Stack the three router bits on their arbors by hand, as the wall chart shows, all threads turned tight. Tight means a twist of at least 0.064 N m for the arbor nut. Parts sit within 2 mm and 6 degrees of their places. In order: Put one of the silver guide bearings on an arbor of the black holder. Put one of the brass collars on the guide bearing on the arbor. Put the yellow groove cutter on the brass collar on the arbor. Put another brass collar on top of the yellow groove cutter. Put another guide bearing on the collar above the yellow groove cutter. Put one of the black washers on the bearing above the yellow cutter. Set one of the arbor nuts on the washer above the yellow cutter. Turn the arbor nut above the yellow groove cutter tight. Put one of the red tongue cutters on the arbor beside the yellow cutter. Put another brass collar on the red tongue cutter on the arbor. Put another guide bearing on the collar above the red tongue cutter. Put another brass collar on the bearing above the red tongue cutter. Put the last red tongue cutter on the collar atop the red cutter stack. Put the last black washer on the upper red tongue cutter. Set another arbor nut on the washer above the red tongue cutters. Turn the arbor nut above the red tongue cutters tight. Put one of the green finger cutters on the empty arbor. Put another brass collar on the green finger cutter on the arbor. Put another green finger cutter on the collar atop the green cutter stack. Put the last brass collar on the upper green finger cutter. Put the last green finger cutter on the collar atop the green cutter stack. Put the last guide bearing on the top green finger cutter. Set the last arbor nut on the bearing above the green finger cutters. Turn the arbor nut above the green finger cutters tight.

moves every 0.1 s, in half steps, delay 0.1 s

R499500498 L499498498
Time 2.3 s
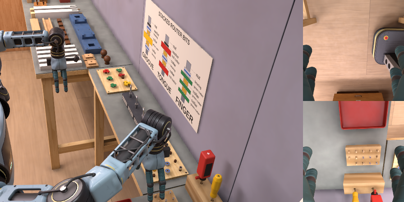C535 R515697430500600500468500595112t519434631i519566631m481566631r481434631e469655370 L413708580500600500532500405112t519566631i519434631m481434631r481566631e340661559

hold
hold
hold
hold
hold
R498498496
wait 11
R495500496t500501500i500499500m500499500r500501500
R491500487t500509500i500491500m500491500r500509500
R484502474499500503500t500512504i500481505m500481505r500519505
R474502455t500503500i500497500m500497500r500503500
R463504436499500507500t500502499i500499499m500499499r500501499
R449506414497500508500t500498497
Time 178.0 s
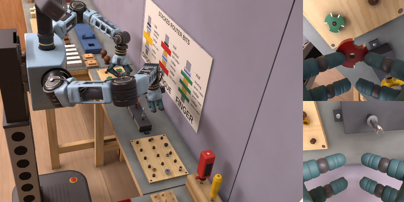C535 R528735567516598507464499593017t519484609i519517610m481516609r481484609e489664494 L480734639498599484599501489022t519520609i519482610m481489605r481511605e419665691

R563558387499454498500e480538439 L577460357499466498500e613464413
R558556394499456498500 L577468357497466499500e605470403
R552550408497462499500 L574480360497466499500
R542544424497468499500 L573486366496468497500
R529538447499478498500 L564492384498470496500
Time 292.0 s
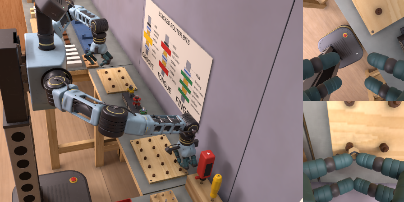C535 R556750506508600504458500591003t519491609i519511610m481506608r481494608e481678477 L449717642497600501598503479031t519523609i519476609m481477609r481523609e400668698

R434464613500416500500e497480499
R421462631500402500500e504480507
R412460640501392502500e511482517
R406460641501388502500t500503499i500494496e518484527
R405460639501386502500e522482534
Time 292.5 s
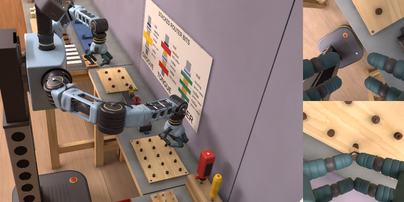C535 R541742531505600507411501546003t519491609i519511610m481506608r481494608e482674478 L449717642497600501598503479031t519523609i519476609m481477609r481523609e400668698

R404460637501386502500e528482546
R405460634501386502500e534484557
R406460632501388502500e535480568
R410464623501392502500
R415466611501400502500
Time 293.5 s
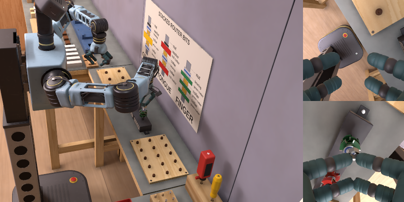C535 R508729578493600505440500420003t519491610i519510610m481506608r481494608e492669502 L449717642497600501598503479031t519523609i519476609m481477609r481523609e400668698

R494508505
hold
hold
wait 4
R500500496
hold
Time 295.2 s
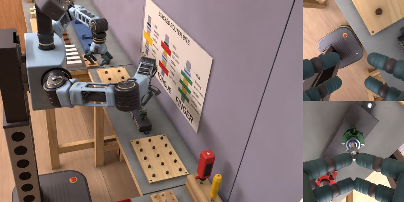C535 R507731579492600505443499418003t519491610i519510610m481506608r481494608e493669503 L449717642497600501598503479031t519523609i519476609m481477609r481523609e400668698

R498514501
R497514499
R497514499
hold
R499504498
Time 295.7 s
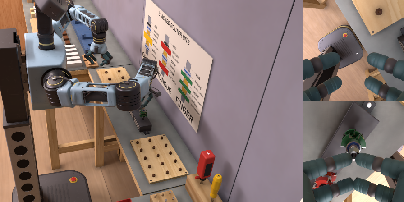C535 R507734579490599502443497418003t519491610i519510610m481506608r481494608e493670504 L449717642497600501598503479031t519523609i519476609m481477609r481523609e400668698

hold
hold
R503502501500522500500
R505502504499550498500
R510502506499586498500e499492503
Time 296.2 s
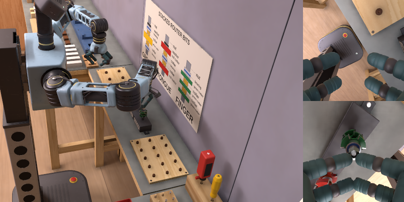C535 R508734580491600503435497424003t519491610i519510610m481506608r481494608e493670504 L449717642497600501598503479031t519523609i519476609m481477609r481523609e400668698

R515502508498614496500e498488501
R519502506498630496500e497482504
R521502502496638497500
R521502498496640497500
R520502492495640498500e499488507
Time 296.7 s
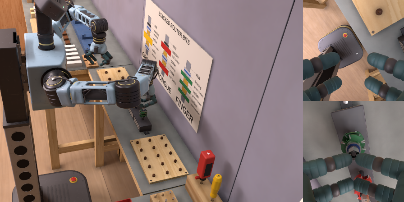C535 R512735581498600506400498506003t519491610i519510610m481506608r481494608e493667505 L449717642497600501598503479031t519523609i519476609m481477609r481523609e400668698

R519502488496640500500e498486505
R517502485496638500500e498486505
R512502480496640502500e497486504
R509502478496638502500e497486504
R504502478497640504500
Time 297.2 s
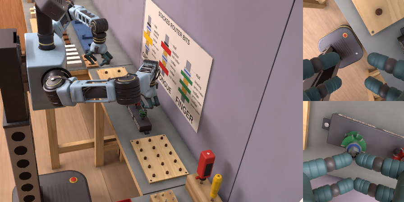C535 R516735578502600502454499589003t519491610i519510610m481506608r481494608e492664506 L449717642497600501598503479031t519523609i519476609m481477609r481523609e400668698

R499502476497640504500
R494502476499640503500e495492491
R491502478501638502500e494488488
R487502480500638500500e493486486
R482500482500638500500e492482488
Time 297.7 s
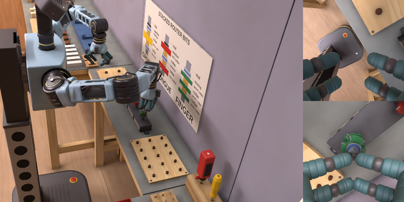C535 R516735573500600500552500585003t519491610i519510610m481506608r481494608e491662503 L449717642497600501598503479031t519523609i519476609m481477609r481523609e400668698

R479500486500640500500e494484492
R477500490500640500500e492482493
R477502494500640500500e494484496
R475502499500640500500e495482503
R475502504500638500500e495480507
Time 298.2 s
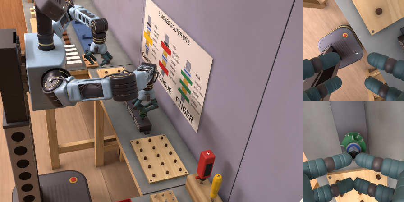C535 R511735571500600500600500499003t519491610i519510610m481506608r481494608e489658501 L449717642497600501598503479031t519523609i519476609m481477609r481523609e400668698

R477500507500638500500e496480513
R480500513500638500500e496480518
R483500515500636500500e498480521
R488500515500618500500e498482521
R493500513500592500500e498484519
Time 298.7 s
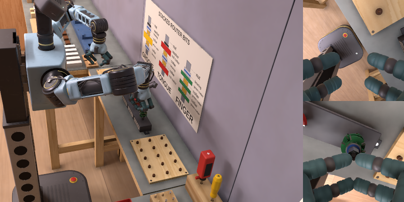C535 R507735573500600500554500416003t519491610i519510610m481506608r481494608e488653504 L449717642497600501598503479031t519523609i519476609m481477609r481523609e400668698

R496500509500556500500t500504497i500494496e498490514
hold
R500500500
hold
hold
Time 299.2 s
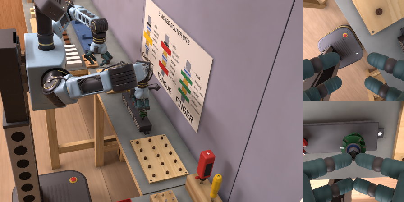C535 R507735575500600499531499405003t519491610i519510610m481506608r481494608e488652506 L449717642497600501598503479031t519523609i519476609m481477609r481523609e400668698

R499500498501496502500t500502498i500497498m500499499r500501499
R501500497501490502500t500500501i500500501m500501500r500501500
R502500495500476500500t500498500i500502500m500502500r500498500
R503500492500458500500t500495500i500505500m500504500r500495500
R505500488500422500500t500494499m500506500r500493500
R511500486500386500500m500506501e504518482
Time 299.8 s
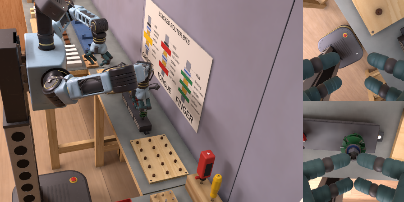C535 R507735574500600500552500415010t519487610i519513610m481510608r481490608e488654504 L449717642497600501598503479031t519523609i519476609m481477609r481523609e400668698

R514500484500362500500r500496501e505520484
R518500486500354500500t500500499e504520487
R520500492500352500500t500501500e507524492
R523500497500352500500e507524496
R521498502500350500500i500500499e508522503
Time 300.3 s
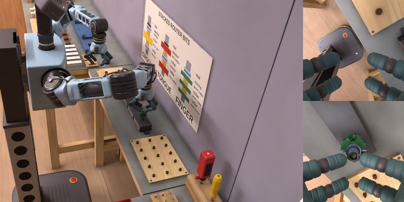C535 R512735572500600500600500503013t519485609i519515610m481514609r481486609e489658502 L449717642497600501598503479031t519523609i519476609m481477609r481523609e400668698

R521498505500350500500e508520507
R517498511500350500500e509518513
R514500515500352500500e510518515
R510500520500352500500e510518520
R507500521500352500500e509518518
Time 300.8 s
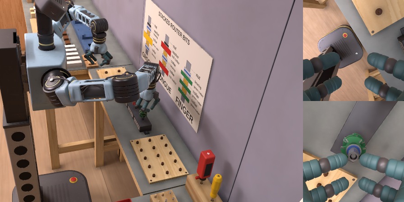C535 R516735574500600500542500591013t519486609i519515609m481514609r481486609e491662504 L449717642497600501598503479031t519523609i519476609m481477609r481523609e400668698

R500500522500350500500e508516520
R496498522500350500500e507514519
R490498521500352500500e506512515
R487498518502352499500e506510515
R481500516502352499500e505512509
